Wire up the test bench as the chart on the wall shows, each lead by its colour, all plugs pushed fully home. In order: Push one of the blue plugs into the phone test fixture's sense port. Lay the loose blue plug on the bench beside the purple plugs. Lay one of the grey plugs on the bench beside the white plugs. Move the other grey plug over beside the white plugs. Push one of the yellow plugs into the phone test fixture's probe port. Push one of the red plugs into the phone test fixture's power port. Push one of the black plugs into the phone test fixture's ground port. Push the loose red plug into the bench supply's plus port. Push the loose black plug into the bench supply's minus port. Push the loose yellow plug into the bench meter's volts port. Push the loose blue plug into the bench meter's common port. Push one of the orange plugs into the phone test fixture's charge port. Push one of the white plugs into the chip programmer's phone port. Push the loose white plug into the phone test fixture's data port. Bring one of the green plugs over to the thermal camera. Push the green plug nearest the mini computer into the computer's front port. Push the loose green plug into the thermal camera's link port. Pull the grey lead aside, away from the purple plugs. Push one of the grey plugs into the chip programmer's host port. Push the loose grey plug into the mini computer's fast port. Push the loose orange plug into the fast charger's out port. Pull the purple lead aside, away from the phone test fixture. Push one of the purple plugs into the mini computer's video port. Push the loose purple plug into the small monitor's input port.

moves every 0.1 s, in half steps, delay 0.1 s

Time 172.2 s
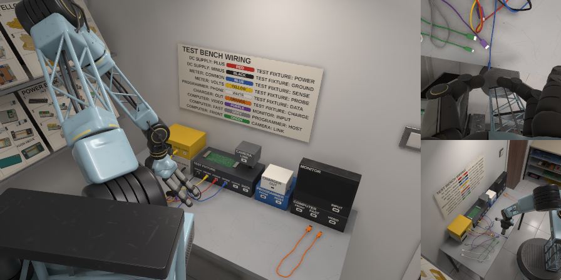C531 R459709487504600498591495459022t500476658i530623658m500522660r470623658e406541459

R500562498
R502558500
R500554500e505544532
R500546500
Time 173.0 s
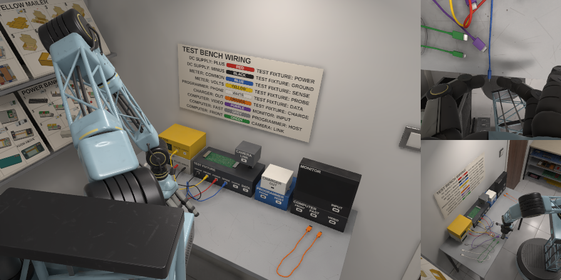C531 R460727486504600497590495457022t500476658i530623658m500522660r470623658e408554469

hold
hold
hold
hold
R502524500
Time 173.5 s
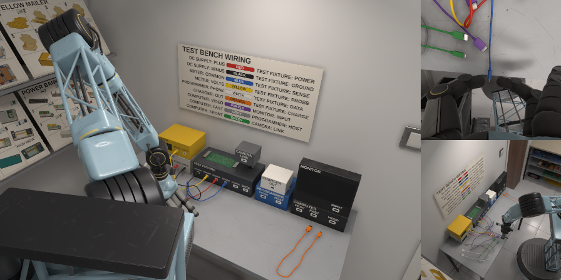C531 R459727486504600498590495457022t500476658i530623658m500522660r470623658e408554469

R506550500
R506566500500498498500e497564534
R506564502e487566528
R502548500
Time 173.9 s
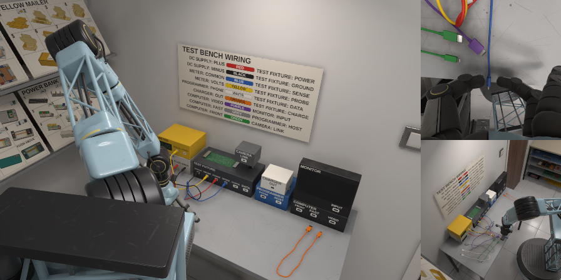C531 R460739486505600497591494458022t500476658i530623658m500522660r470623658e408565475

R502530500
R500516500
R500510500
R500508500
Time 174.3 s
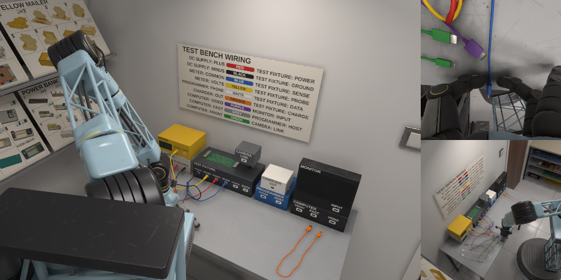C531 R460743486505600498591495458022t500477657i530623658m500522660r470623658e407569477

hold
hold
Rt500499502
hold
Rt500498503
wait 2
R502502498t500501502m500496500
R502500498t500503502m500495500
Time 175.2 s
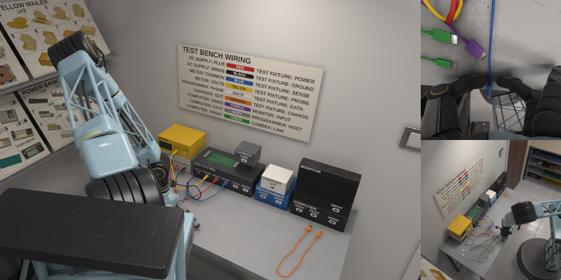C531 R460743486505600498591495458021t500477657i530623658m500521660r470623658e407569477

Rt500504501m500495500
R502502498m500495500
Rt500504500m500495500
Rm500495500
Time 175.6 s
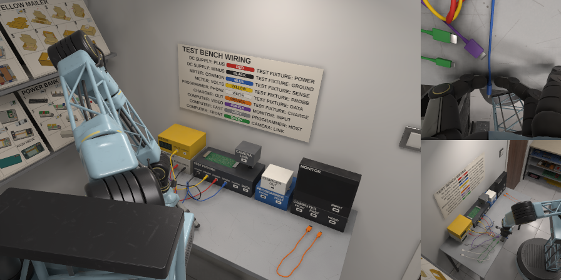C531 R460743486505600498591495458011t500481657i530623658m500515660r470623658e407569477

Rt500503501m500495500
Rt500503501m500495500
Rt500504501m500495500
Rt500504500
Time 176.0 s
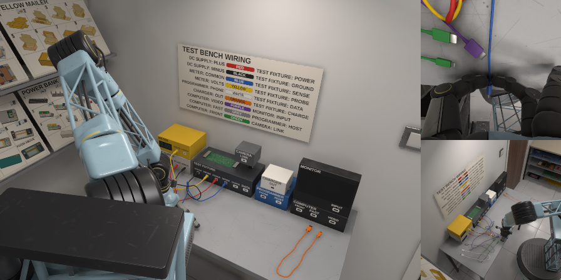C531 R460743486505600498591495458001t500484658i530623658m500509660r470623658e407569477

Rt500504500
Rt500501499i500501499m500497498r500501499
Rt500502499i500498501m500494497r500499501
R502500500i500496503r500496503
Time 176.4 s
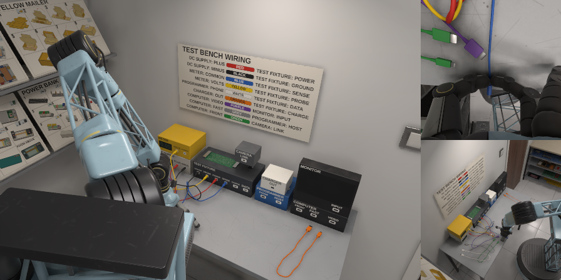C531 R460743486505600498591495458000t500486657i530623659m500508661r470623659e407569477

R502492500i500495504m500494497r500495504
R502484500r500495504
R500474500t500503499i500499500r500493506
R500470498t500502499m500496498r500493505
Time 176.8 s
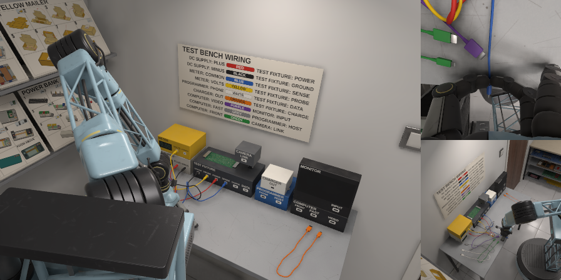C531 R461740486505600498591494458000t500486658i530613667m500507660r470617664e408566476

R500468498r500495503
R500468498r500499501
R500474500r500497502
R500480500
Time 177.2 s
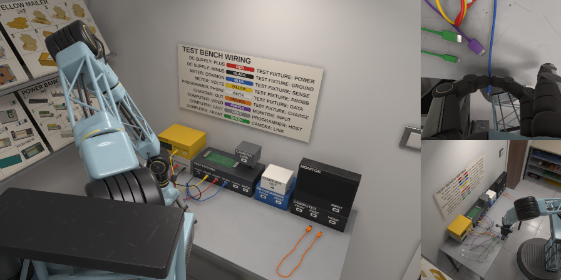C531 R461734486505600498591494458000t500486658i530609669m500507660r470613667e409560473

Rr500500499
R500496500r500500499
Rr500499501
hold
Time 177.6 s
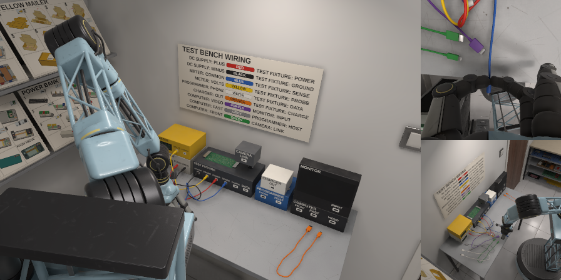C531 R461732486505600498591494458000t500486658i530609670m500507660r470610668e410558473

hold
Rt500503498m500494497r500499500
Ri500507495r500502498
Rr500502498
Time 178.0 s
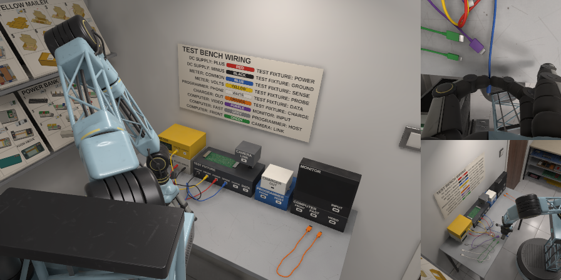C531 R461732486505600498591494458000t500486658i530609670m500507660r470608670e410558473

hold
hold
Ri500504496r500511492
Ri500504496
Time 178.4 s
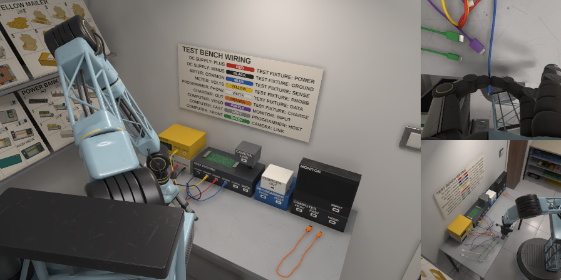C531 R461732486505600498591494458000t500486658i530614666m500507660r470610668e410558473

Rr500511491
Rr500508493
Ri500505496r500506495
Rr500503498
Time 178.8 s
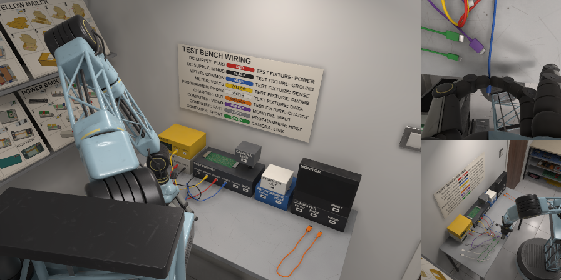C531 R461732486505600498591494458000t500485658i530613667m500507660r470623658e410558473

Rr500502499
hold
hold
R508486504500484500500e494494494
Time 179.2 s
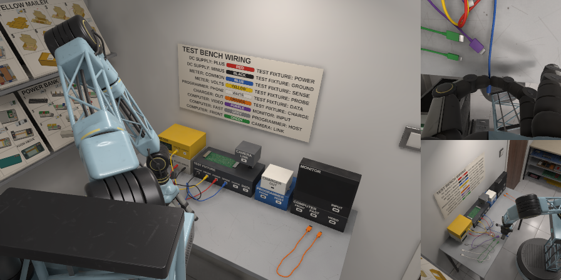C531 R461732486505600498591494458000t500485658i530614666m500507660r470625656e410558473

R516472508500466500500
R522458513498450500500
R524454517498440500500
R523454523498436500500e510468484
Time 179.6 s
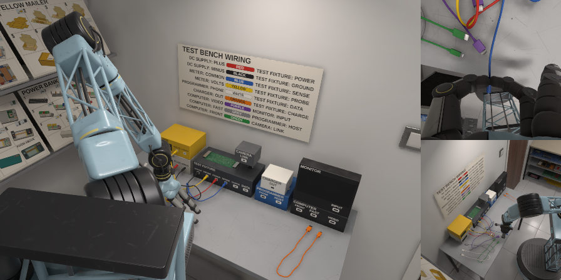C531 R464725489506600499599494489000t500485658i530614666m500507660r470625657e411553470

R519460529498434500500
R515466532498434498500
R513468536498434498500
R511470536498436498500
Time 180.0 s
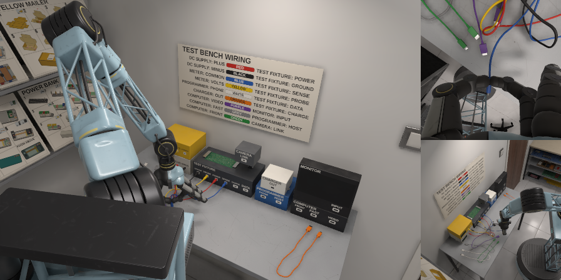C531 R467718494506600500595494530000t500485658i530614666m500507660r470625657e413547468

R511472538498436498500e514482494
R511472538498436498500e514484494
R511472540498436498500e518482494
R509472540498436498500e524478495
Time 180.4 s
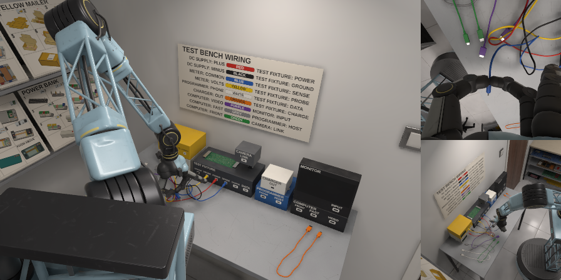C531 R469712502506600502571494570000t500485658i530614666m500507660r470625657e417543466

R509474540498434498500e526480497
R503476544500434498500e522484499
R497480548500436498500
R491482554500436496500
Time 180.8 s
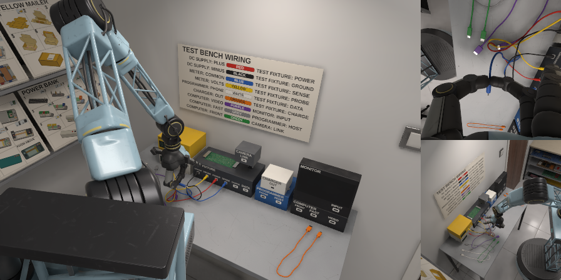C531 R470707511506600504531494595000t500485658i530614666m500507660r470625657e422540466

R488486558500436496500
R486488560500434496500
R484490560500434496500e520500507
R484488560502436496500e520500507
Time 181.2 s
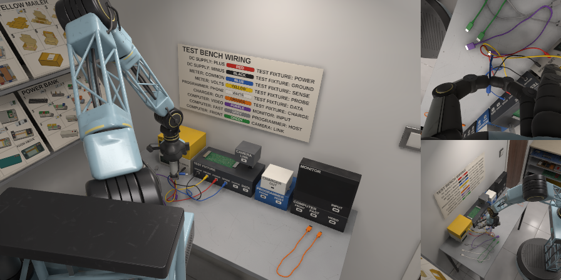C531 R468704524506600507479495598000t500486658i530614666m500507660r470625657e425539467

R484490560502436496500e526500509
R486496562504436496500e532502513
R486504562504436496500
R484518562506436494500
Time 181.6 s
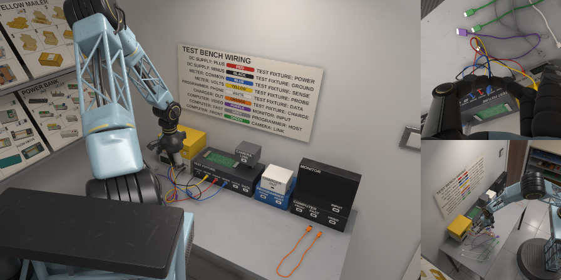C531 R465703535505599511442494581000t500486658i530614666m500507660r470625657e430540470

R486528564508436494500
R494540564508444494500
R502544562508454496500
R507540546506472498500
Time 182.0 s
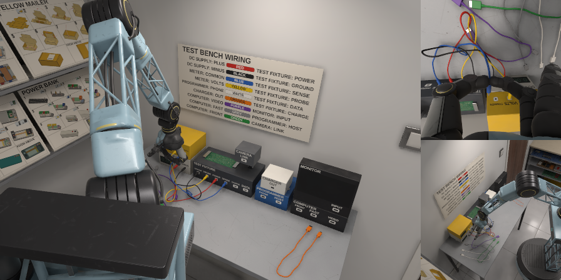C531 R462711550503599517411495546000t500486658i530614666m500507660r470625657e440547477

R511528530
R508514514
hold
hold
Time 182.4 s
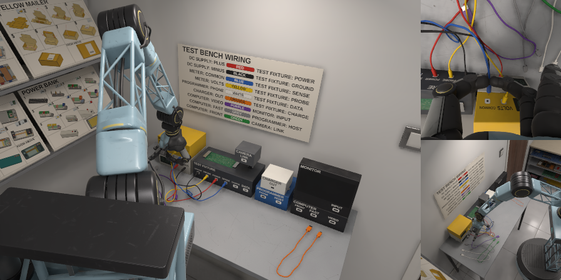C531 R464715554502598518409494541000t500486658i530614666m500507660r470625657e443551480

R500500498
hold
hold
hold
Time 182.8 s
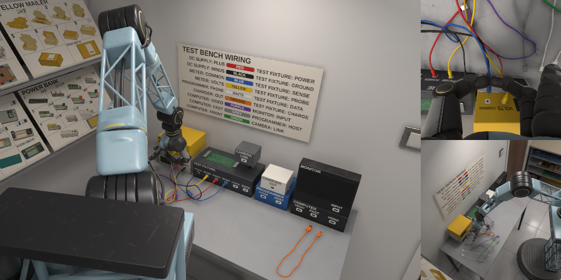C531 R464715554502598518409494542000t500486658i530614666m500507660r470625657e443551479

hold
hold
hold
hold
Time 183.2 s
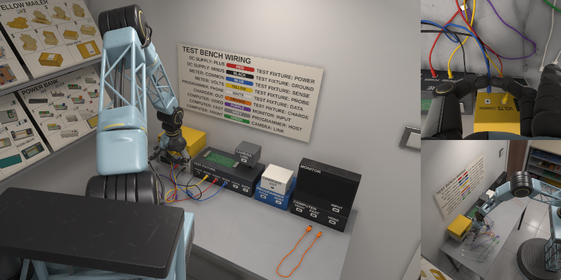C531 R464715554502598519409494542000t500486658i530614666m500507660r470625657e443551479

hold
R506498508i500502498
R512498518e498512506
R515498524i500502498e500512506
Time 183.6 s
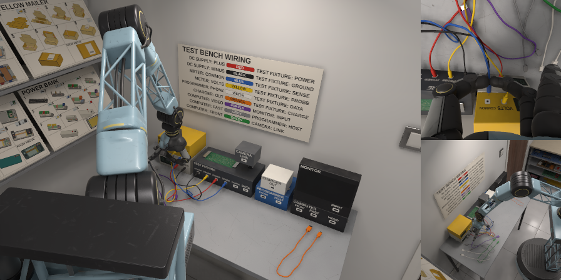C531 R465715556502598519409494542000t500486658i530612667m500507660r470625657e443551480

R513498522i500502498e502512506
R512498516i500502498
R508502510i500502498
R504504506
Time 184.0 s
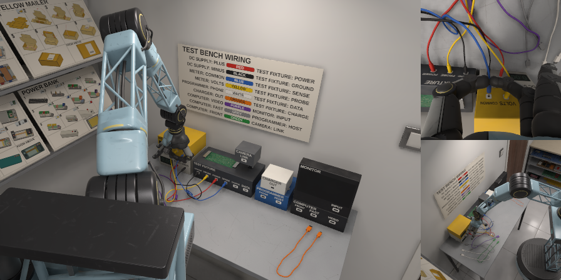C531 R467715559502598518409494542000t500486658i530609670m500507660r470625657e444554481

R502504504
R502500506
R504500506
R506500508
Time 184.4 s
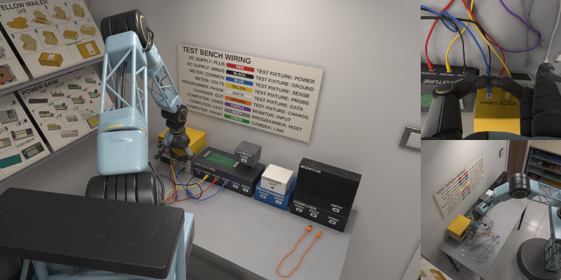C531 R467715561502598518409494542000t500486658i530607671m500507660r470625657e444554482

R506498508
R502494508
R498492508
R498494508
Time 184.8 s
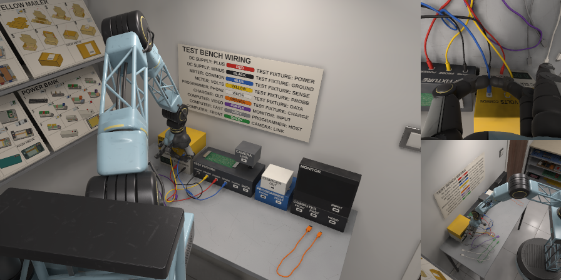C531 R467715561502598518409494542000t500485658i530607671m500507660r470625657e444555482

R500494508502498502500i500502499
hold
R502496506
R500498502500500500500i500502499
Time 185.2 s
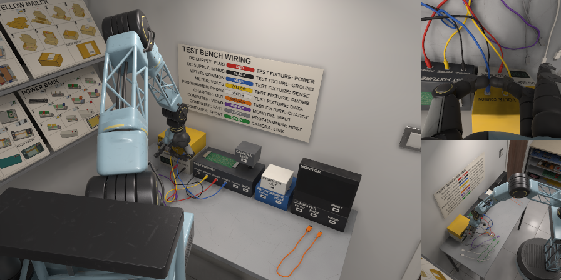C531 R467714562501598519409493541000t500485658i530608670m500507660r470625657e445554482

Ri500502499
hold
hold
R500500502
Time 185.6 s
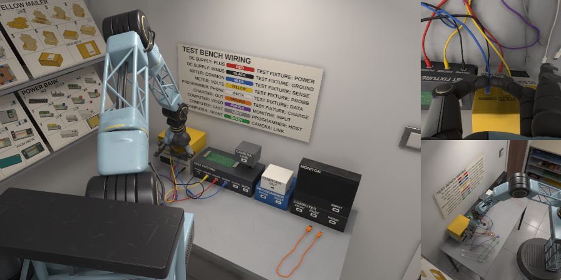C531 R467714562501598519409493541000t500485658i530609669m500506660r470625657e445554482

R500500504i500506496r500503497
R502498506
R504496510i500505496
R506496512i500504496r500503497
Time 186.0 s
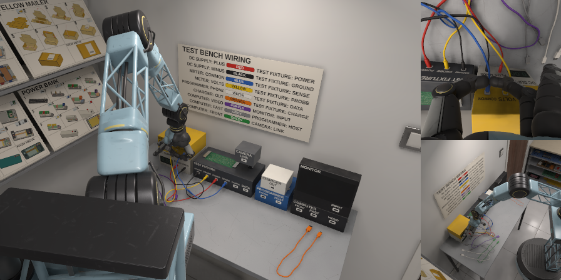C531 R467714563501598519409493541000t500485658i530613667m500506660r470625657e445555482

R508496514
R510496516
R510494518
hold
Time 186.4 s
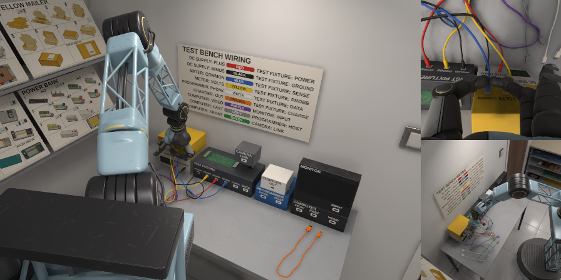C531 R468714564501598519409493541000t500485658i530612668m500506660r470626656e445555482

R506494510
hold
hold
R502496504
R500500498
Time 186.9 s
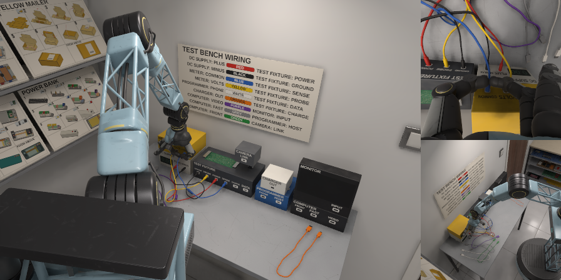C531 R468714564501598518409493542000t500485658i530612668m500506660r470626656e445555482

hold
R500500498i500505496
hold
hold
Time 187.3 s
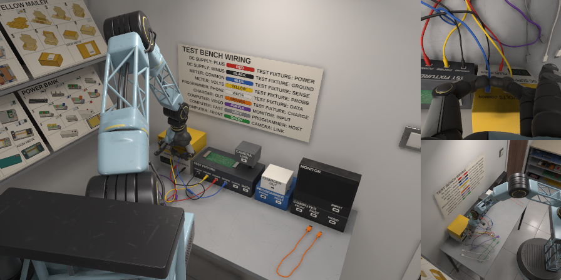C531 R468714564501598519409493541000t500485658i530612668m500506660r470626656e446555482

hold
hold
hold
hold
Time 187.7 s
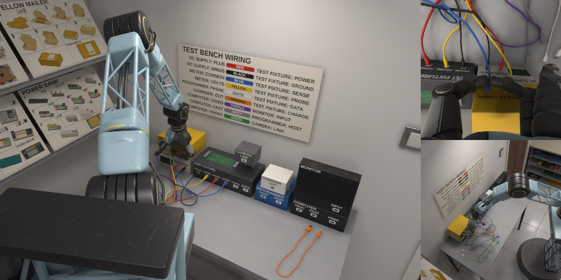C531 R468714564501598519409493541000t500485658i530612667m500506660r470626656e446555482

hold
Rt500501500i500510492m500507500r500499501
Rt500497500m500512500
R498500498t500492499i500508493m500517499
Rt500490500i500505496m500512500
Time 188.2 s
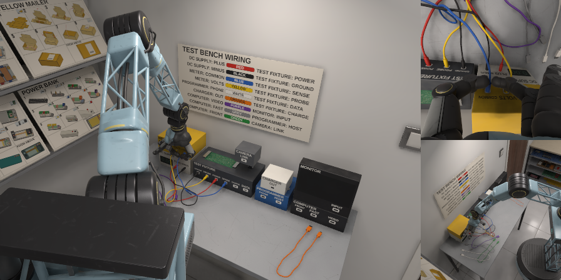C531 R468714564501598519409493541011t500483658i530619662m500516660r470625657e445555482

Rt500493500i500505496m500506500
Rt500497500m500501501
Ri500505496
hold
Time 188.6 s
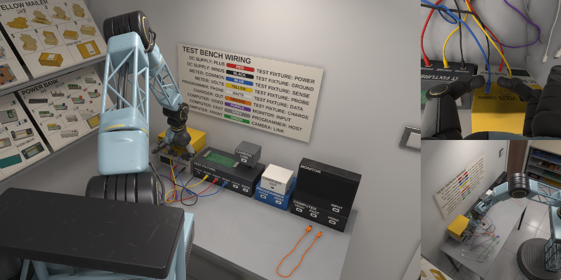C531 R468714564501598519409493541023t500476657i530623658m500522660r470625657e445555482

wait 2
R500500498i500502498
R498498496
R498496496
R498492496i500503497
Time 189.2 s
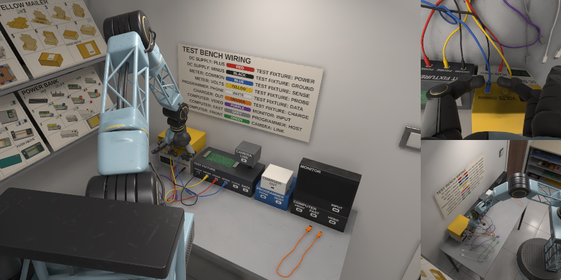C531 R467714563501598519409493541023t500476658i530623659m500522660r470625657e445554482

R502474494
R508448492e491464480
R533440477498502502500
R569456454496504502500
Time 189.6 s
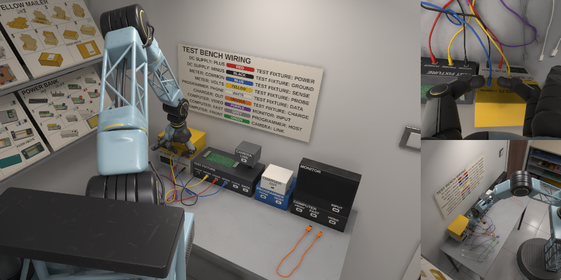C531 R471704560500598519409493542023t500476658i530622659m500522660r470625657e445548478

R606480435496506502500
R616492427496506502500
R614498425496506504500e587474482
R612500425496506504500
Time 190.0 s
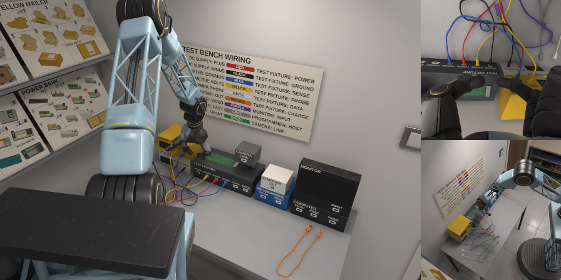C531 R494703545499599516411492546023t500476658i530622659m500522660r470625657e462540474

R612502425496506502500
R614500427496506502500
R614500427496506502500
R614500427496506504500e581492476
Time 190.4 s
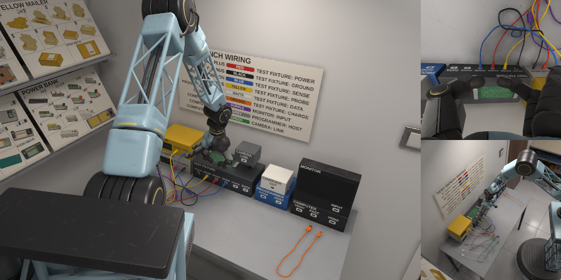C531 R514703532499599515413492549023t500476658i530622659m500522660r470625657e481537469

R614500425496506504500
R612498425496506502500
R612500425496506502500
R614500425496508502500
